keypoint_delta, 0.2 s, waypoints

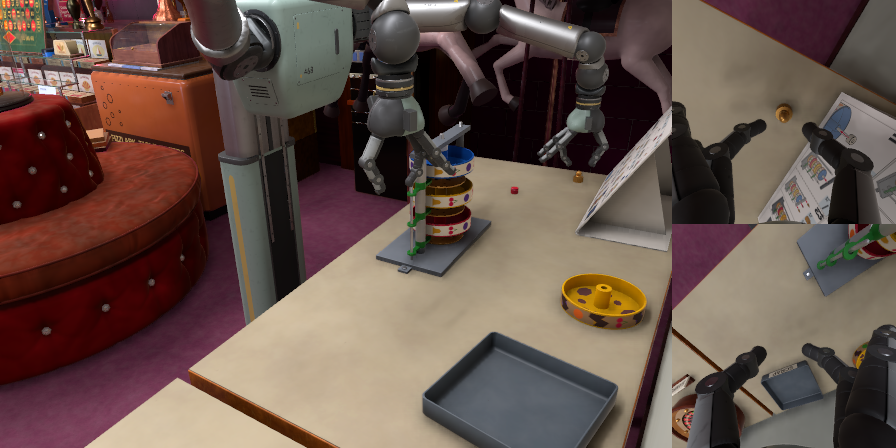R 81 338 868, -1 100 0, 91 1 41, 41, tips 0 -30 145, 23 99 132, 0 29 147, -23 98 133. L 642 524 1418, 0 100 0, 97 0 -25, 41, tips 0 31 145, 23 -103 129, 0 -28 147, -23 -100 131. Base. Camera 1385, -3 43 90, 100 6 0

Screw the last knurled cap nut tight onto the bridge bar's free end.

R500500500496500498504500502t500500499i500504497m500500500r500504496 L500501500504500499495500501t500501500i500499500m500500500r500497497 B500500500
